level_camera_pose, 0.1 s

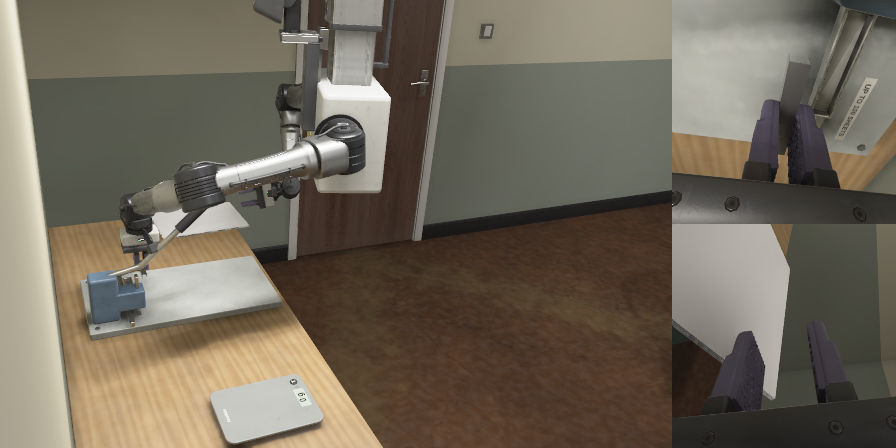R -265 959 2166, -95 17 -27, -22 -97 14, 36. L -470 916 1584, 0 100 0, -91 0 -41, 11. Base. Camera 1877, 3 43 90, 100 -7 0
R434740791405517473478403514036 L383729646500600500409500459011 B500500500

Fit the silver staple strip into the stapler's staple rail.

R436747794407509464488401508036 L383729646500600500409500459000
